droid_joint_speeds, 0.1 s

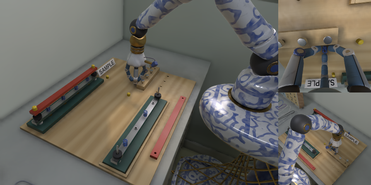R joints -20 42 -23 99 22 44 -69, 544 25 33, 0 0 -100, 57 82 0, 22, tips 0 -19 146, 16 10 146, -16 9 147. Torso joints 544. Base. Camera 217 749 564, 31 -73 -61, -90 -43 6

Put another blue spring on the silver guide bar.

[0.00, 0.00, 0.00, 0.00, 0.00, 0.00, 0.00, 0.85, 0.000, 0.010, 0.000, 0.000, 0.000, 0.000, 0.009, -0.003, 0.000, 0.000, 0.000, 0.000, 0.00]
